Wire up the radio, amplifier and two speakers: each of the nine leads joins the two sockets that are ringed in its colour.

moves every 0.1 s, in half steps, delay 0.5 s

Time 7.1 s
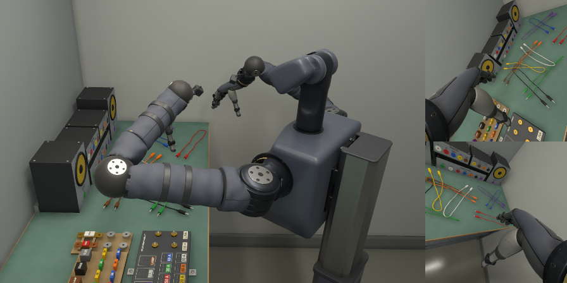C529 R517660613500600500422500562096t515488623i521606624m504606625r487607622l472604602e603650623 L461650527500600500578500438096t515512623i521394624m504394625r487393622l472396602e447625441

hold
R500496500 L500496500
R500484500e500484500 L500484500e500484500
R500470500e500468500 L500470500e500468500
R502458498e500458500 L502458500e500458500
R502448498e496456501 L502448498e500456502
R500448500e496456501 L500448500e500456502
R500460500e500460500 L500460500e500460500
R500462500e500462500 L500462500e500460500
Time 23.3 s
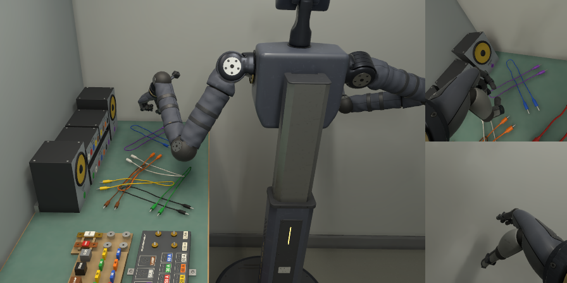C529 R638679689499571571499429571096t515488623i521606624m504606625r487607622l472604602e709637606 L440687651511598518586500449010t518471606i518436607m506456574r490460566l479461559e482680566

L483550469513434501500e514496481
L483550469513434503500e505496487
L484552471513434505500e497498495
L484550471511436506500e488498503
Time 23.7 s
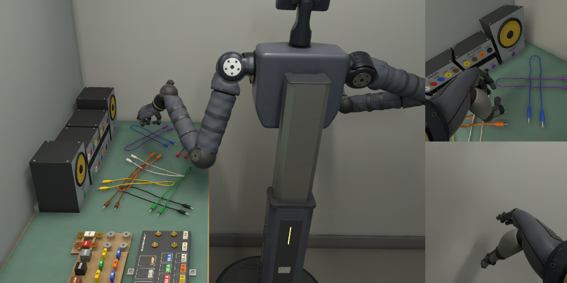C529 R638679689499571571499429571096t515488623i521606624m504606625r487607622l472604602e709637606 L437697646503596530600500491010t518471606i518436607m506456574r490460566l479461559e495686567

L484548471512436508500e491504516
L485540477510444508500e492506522
L490530484505460505500e497508523
L494518491503476503500e502506518
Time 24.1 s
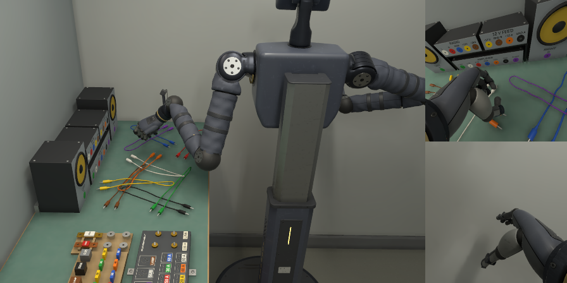C529 R638679688499571571499429571096t515488623i521606624m504606625r487607622l472604602e709637606 L432709639482592536589500545010t518471606i518436607m506456574r490460566l479461559e499686563

hold
hold
L498502498
L487512499500496500500
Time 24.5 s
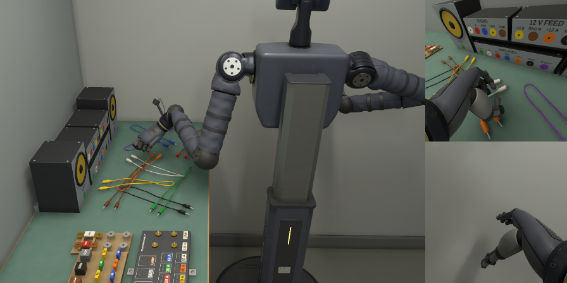C529 R638679689499571571499429571096t515488623i521606624m504606625r487607622l472604602e709637606 L429717634464588532567500575010t518471606i518436607m506456574r490460566l479461559e498686565

L478524501500492500500
L470534502500490500500
L465542501500490500500
L476542501500494500500
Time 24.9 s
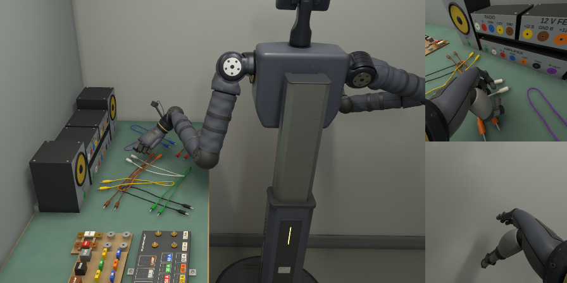C529 R638679689499571571499429571096t515488623i521606624m504606625r487607622l472604602e709637606 L428719633461587530561500579010t518471606i518436607m506456574r490460566l479461559e498687567

L488534503
L496520501e495500503
Le494498499
hold
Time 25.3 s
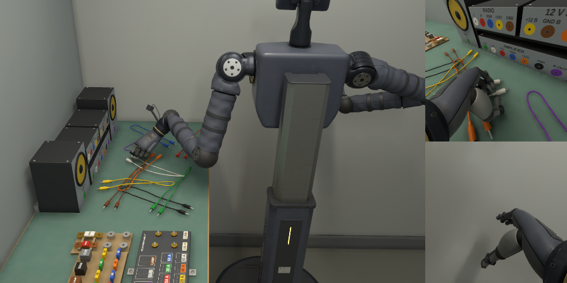C529 R638679689499571571499429571096t515488623i521606624m504606625r487607622l472604602e709637606 L422726633459587527556500583010t518471606i518436607m506456574r490460566l479461559e497688572

Lt499500501i499499501
hold
hold
hold
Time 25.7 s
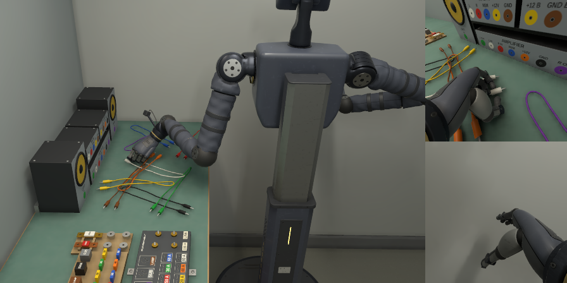C529 R638679688499571571500429571096t515488623i521606624m504606625r487607622l472604602e709637606 L420731633459587527555500584010t518471606i518436607m506456574r490460566l479461559e496688573

hold
Lt499499501i500500501
L497504497t500495500i501505500
L497504495
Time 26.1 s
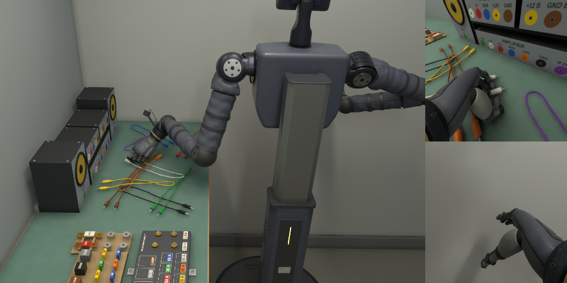C529 R638679689499571571500429571096t515488623i521606624m504606625r487607622l472604602e709637606 L420730633459587527555500584010t518471606i518436608m506456574r490460566l479461559e496688573

Li501505500
L497504497i500505500
Lt499498500i499500500
L500504498t499499499i500503499
Lt501492495i502509495m500500498r500499498l500500498
